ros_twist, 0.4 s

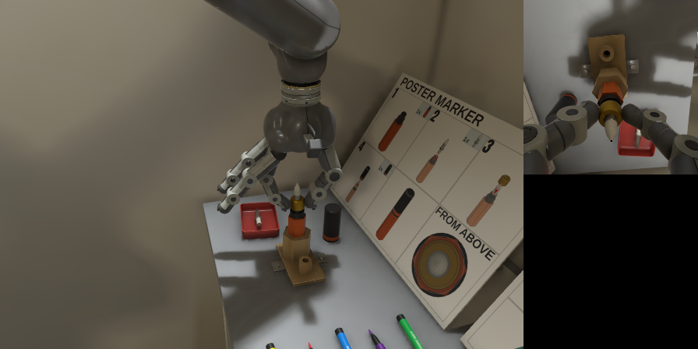R 707 51 131, 0 0 -100, -97 26 0, 21, tips 0 -24 176, 30 124 157, 0 21 179, -30 124 157. Camera 453 -491 519, 29 82 -50, 94 -34 -2

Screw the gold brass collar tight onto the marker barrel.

twist: {linear: {x: -0.001, y: 0.002, z: -0.002}, angular: {x: 0.02, y: -0.01, z: -0.87}}
gripper: {position: 0.003}
thumb: {thumb_x: 0.000, thumb_y: 0.044, thumb_z: -0.019}
index: {index_x: 0.000, index_y: -0.026, index_z: 0.019}
middle: {middle_x: 0.000, middle_y: -0.062, middle_z: -0.033}
ring: {ring_x: 0.000, ring_y: -0.030, ring_z: 0.023}
